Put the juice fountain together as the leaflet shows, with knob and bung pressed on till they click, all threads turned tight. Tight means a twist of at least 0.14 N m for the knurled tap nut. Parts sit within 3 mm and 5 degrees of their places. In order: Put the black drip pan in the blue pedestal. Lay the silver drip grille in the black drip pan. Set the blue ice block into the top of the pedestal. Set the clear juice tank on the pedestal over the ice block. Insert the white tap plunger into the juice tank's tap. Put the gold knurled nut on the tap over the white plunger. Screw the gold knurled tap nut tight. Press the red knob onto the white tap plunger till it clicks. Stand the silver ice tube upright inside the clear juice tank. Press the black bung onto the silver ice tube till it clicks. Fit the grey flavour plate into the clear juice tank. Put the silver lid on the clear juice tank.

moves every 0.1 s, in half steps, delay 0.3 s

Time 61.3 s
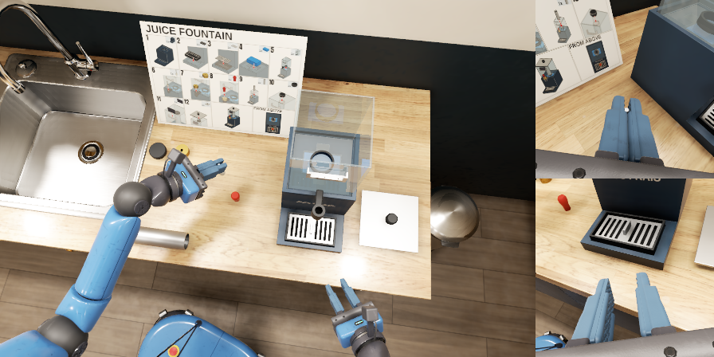C571 R534723259470558576593500537026e488701168 L470707327571550549556501417005e391699231

L595444433498530499500
L598446436500530500500
L600446443500528500500
L598448453500526500500
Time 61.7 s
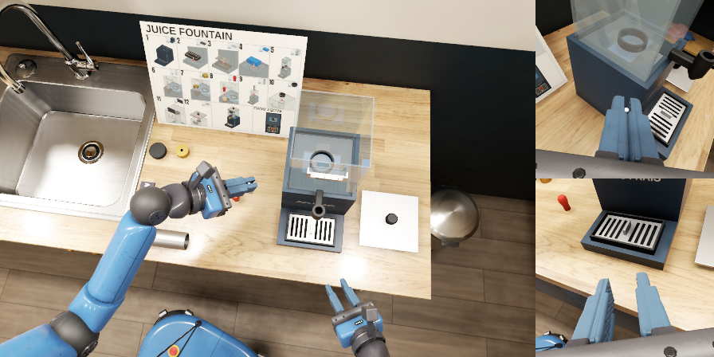C571 R534723259470558576593500537026e488701168 L490694311581550531536500407005e398697234

L595454467500524500500
L579468482500520500500
L558488494500514500500
L534504500501508498500
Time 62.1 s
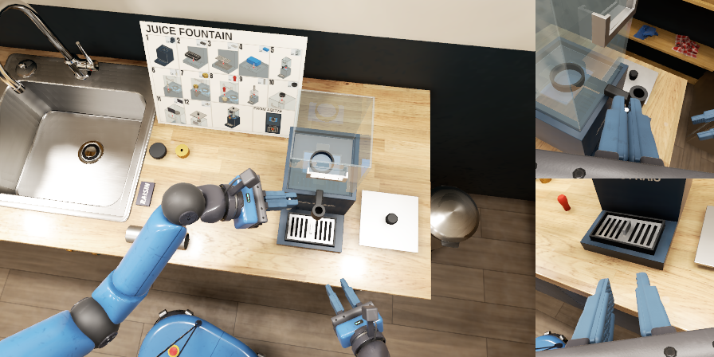C571 R534723259470558576593500537026e488701168 L514681298586550512513500401005e415687243

L512510502
L499508502
hold
hold
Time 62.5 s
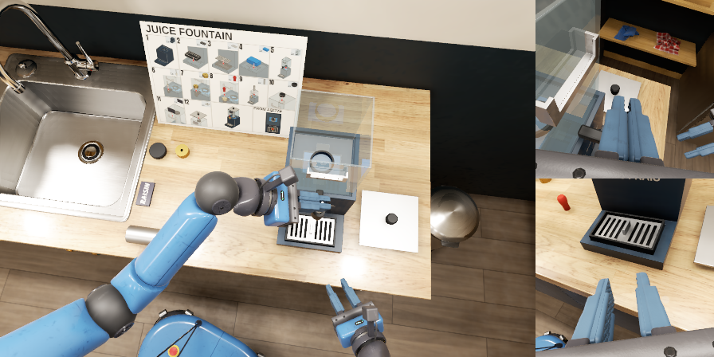C571 R534723259470558576593500537026e488701168 L526680296587550503504500400005e420683246

hold
hold
L499502502
L499506502
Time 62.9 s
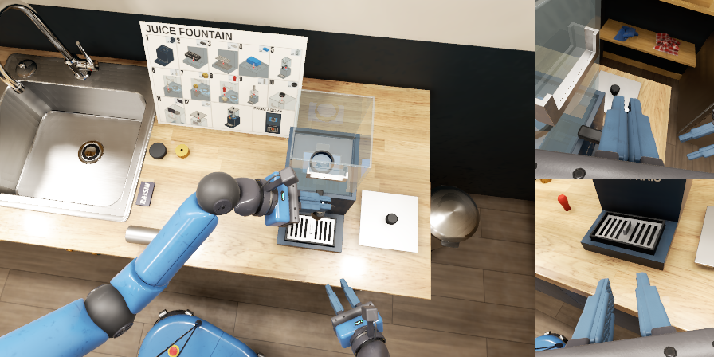C571 R534723259470558576593500537026e488701168 L526680296587550504504501400005e420683245

L499508502
L500508500
L498510499497500501500
L498512499
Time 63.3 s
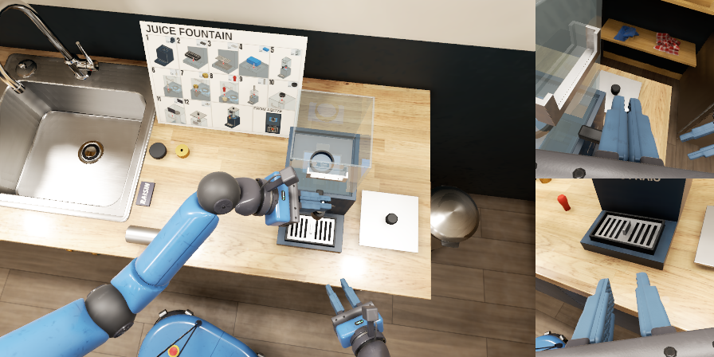C571 R534723259470558576593500537026e488701168 L526681297587550504504501400005e420683245

L500512500500500500500
L500512500
L500512500
L500510500
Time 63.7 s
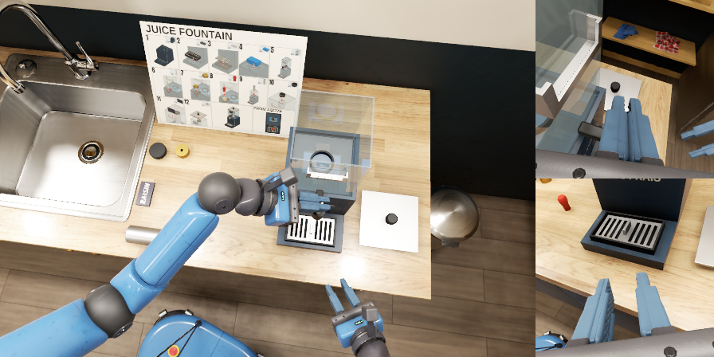C571 R534723259470558576593500537026e488701168 L526684297586550503504500400005e419684245

L500510500
L500510500
L500510500
L500510500
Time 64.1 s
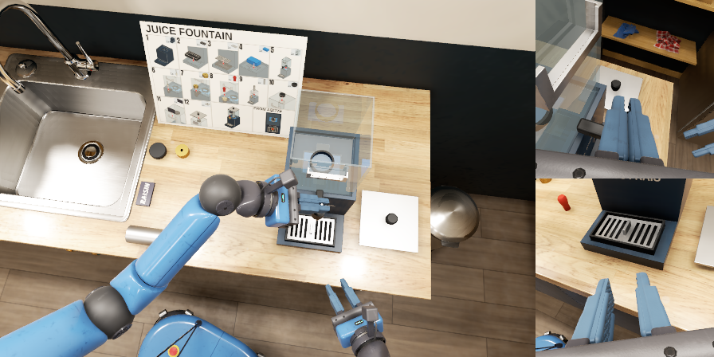C571 R534723259470558576593500537026e488701168 L526686297586550503504500400005e419684245

L500512500
L498508499
hold
hold
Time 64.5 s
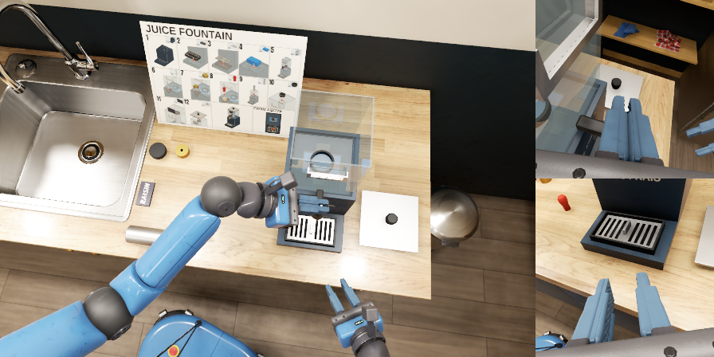C571 R534723259470558576593500537026e488701168 L526689297586550503504500400005e418685244

L500502500499500502520
hold
hold
hold
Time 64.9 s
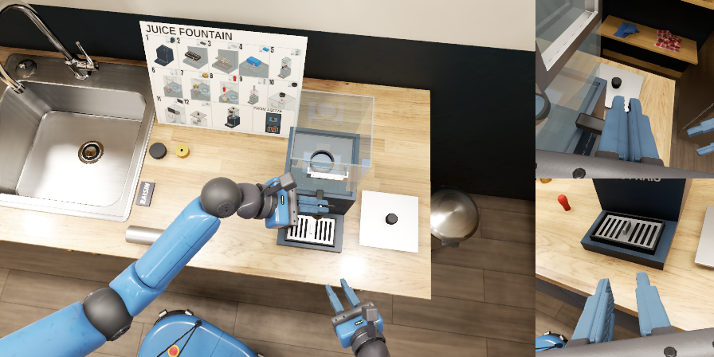C571 R534723259470558576593500537026e488701168 L526689297587550503504500400005e418685244

hold
hold
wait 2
L500498500
hold
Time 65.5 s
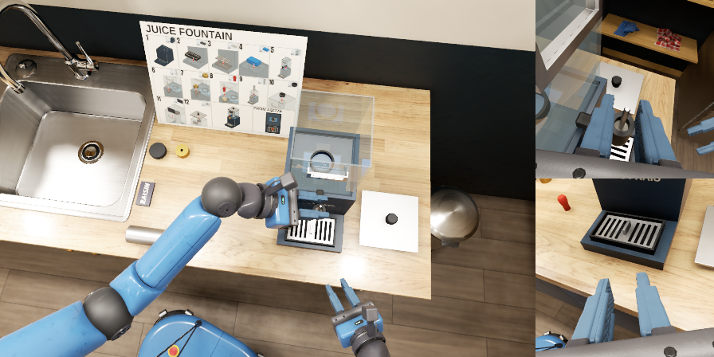C571 R534723259470558576593500537026e488701168 L526690297586551503504500400025e418685244

hold
L498498499501500498532
L492494497
L484490498502500501500
L468486499506500502500
L451484499515502501500
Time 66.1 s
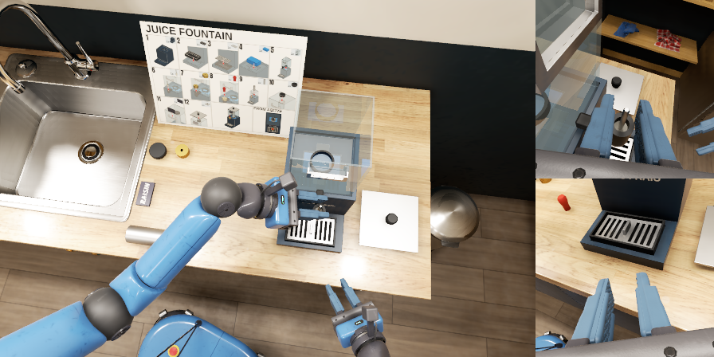C571 R534723259470558576593500537026e488701168 L525689297587550503504500400025e418685244

L434494501533508504500
L423510506551512506500
L421526511568518512500
L425538517578522520500
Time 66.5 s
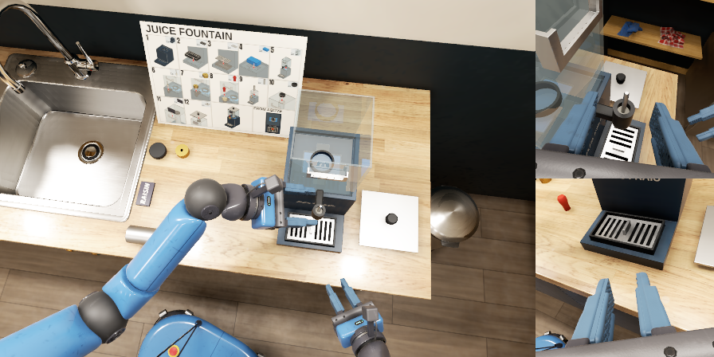C571 R534723259470557576593500537026e488701168 L515687297586551508501513401057e412689241

L435546525581526528500
L445548529580528532500
L450546532576530537500
L451544535575532540500
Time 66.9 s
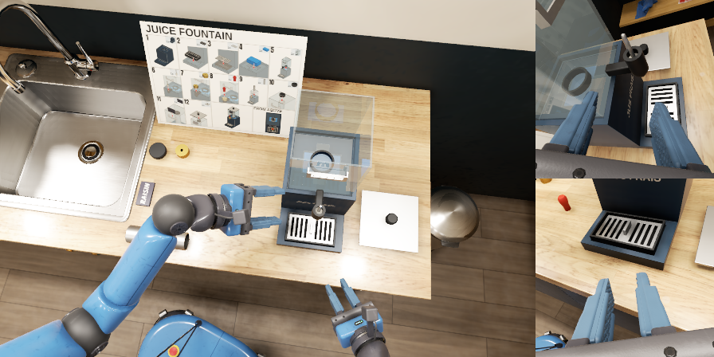C571 R534723259470557576593500537026e488701168 L498694300581554524481563424057e402696233

L454542536571534544500
L457542535568534547500
L460540534567536550500
L462538535564538551500
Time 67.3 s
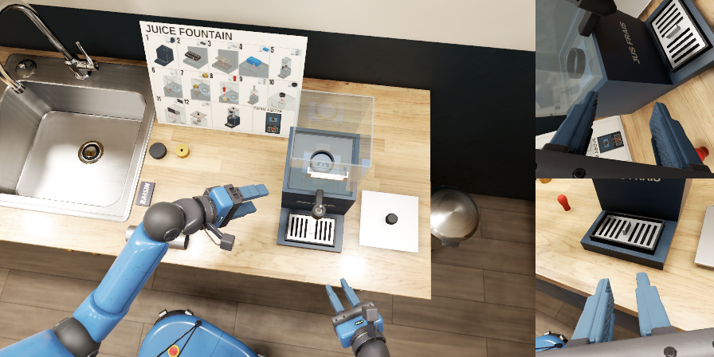C571 R534723259470558576593500537026e488701168 L488704308571559538446580476057e397698230

L461536537561540555500
L461532537558540556500
L463530535555540559500
L464530534554542561500
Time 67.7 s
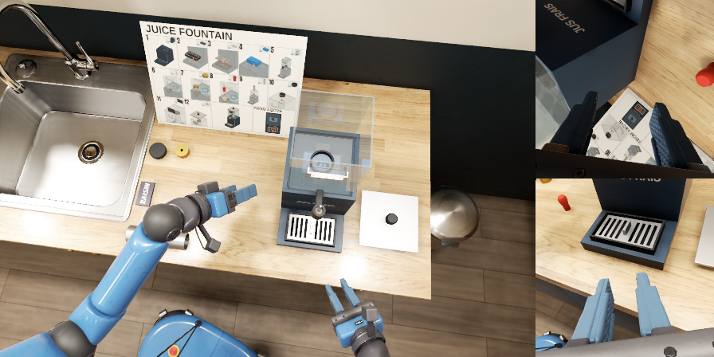C571 R534723259470558576593500537026e488701168 L479713316559564549420551530057e395699228

L464526534552542562500
L462526533547542562500
L462524533544544565500
L462522533541544567500
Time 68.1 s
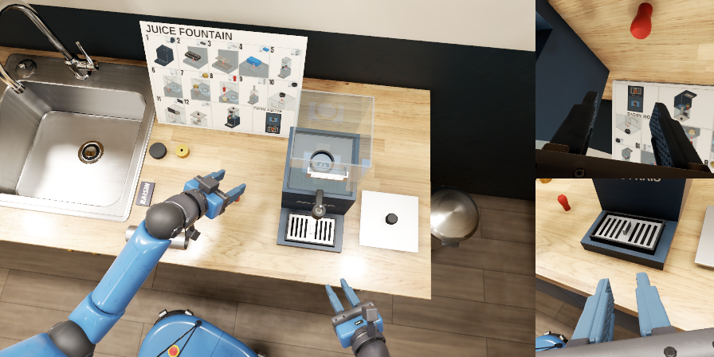C571 R534723259470558576593500537026e488701168 L471719323546566559425494566057e394699228

L465520532539544568500
L465518532538544570500
L463518531535544573500
L461516530532544574500
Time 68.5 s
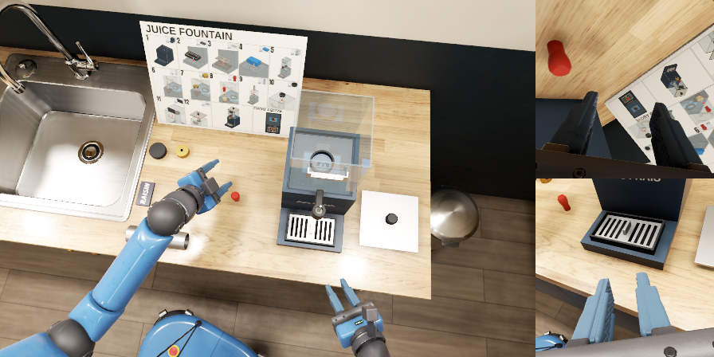C571 R534723259470558576593500537026e488701168 L463724330536566566459448575057e394699229

L459514530529544572500
L459514530526544574500
L457514529523544575500
L455514528521542576500
